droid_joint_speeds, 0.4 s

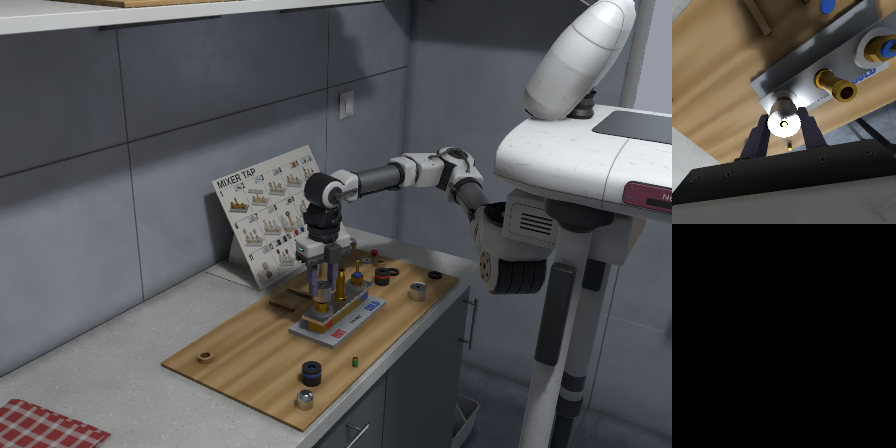R joints 52 101 -81 124 -76 91 93, 621 80 125, 0 0 -100, -34 -94 0, 39. Torso joints 597. Base. Camera -73 1123 801, 50 -78 -39, -84 -55 3

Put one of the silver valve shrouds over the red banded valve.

[0.00, -0.02, -0.05, 0.01, -0.04, -0.03, 0.00, 0.74, 0.000, 0.000, 0.000, 0.000]
